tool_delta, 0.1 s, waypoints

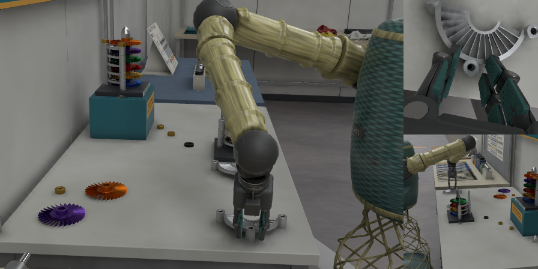R 127 541 1039, 5 91 41, 99 0 -12, 38. Base. Camera 579, 1 30 95, 100 -3 0

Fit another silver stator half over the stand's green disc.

R500500500500500499462 B500500500
